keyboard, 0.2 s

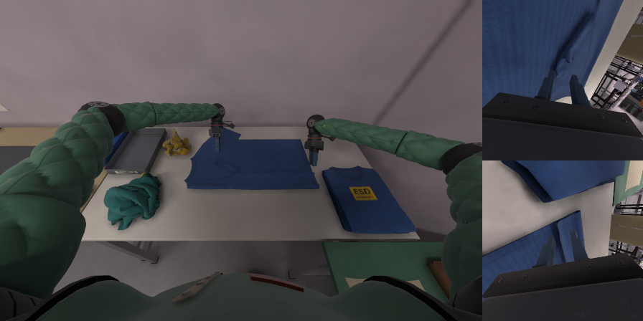R 379 657 545, 0 76 -65, 0 -65 -76, 30. L -133 652 644, 0 77 -64, 0 -64 -77, 30. Base. Head 0 49. Camera 723, 0 76 65, 100 0 0

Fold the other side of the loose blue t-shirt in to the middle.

R> d1 w16 i3 L> w15 i3 z3
